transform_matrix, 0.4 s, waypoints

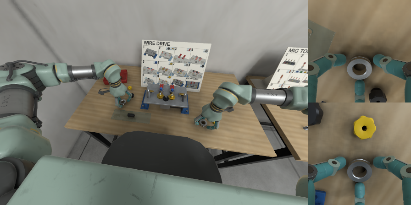R 391 -227 16, 0 0 -100, -97 25 0, 51, tips 0 -33 147, 29 17 147, -29 17 146. L 473 266 16, 0 0 -100, 54 84 0, 51, tips 0 33 146, 29 -17 147, -29 -17 147. Base. Camera 99 10 542, 60 8 -80, 14 -99 0
right matrix: -0.247 -0.969 0.000 0.391 -0.969 0.247 -0.001 -0.227 0.001 0.000 -1.000 0.016; gripper: 0.051; thumb: 0.000 -0.033 0.147; index: 0.029 0.017 0.147; middle: -0.029 0.017 0.146
left matrix: -0.843 0.538 -0.004 0.473 0.538 0.843 -0.003 0.266 0.002 -0.005 -1.000 0.016; gripper: 0.051; thumb: 0.000 0.033 0.146; index: 0.029 -0.017 0.147; middle: -0.029 -0.017 0.147
base: 0.000 0.000 0.000

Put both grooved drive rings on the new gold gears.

right matrix: -0.248 -0.969 0.004 0.391 -0.969 0.248 -0.002 -0.227 0.001 -0.004 -1.000 0.016; gripper: 0.039; thumb: 0.000 -0.025 0.147; index: 0.024 0.014 0.147; middle: -0.023 0.014 0.146
left matrix: -0.849 0.528 -0.004 0.473 0.528 0.849 0.003 0.266 0.004 0.000 -1.000 0.016; gripper: 0.037; thumb: 0.000 0.026 0.146; index: 0.022 -0.013 0.147; middle: -0.022 -0.013 0.147
base: 0.000 0.000 -0.001
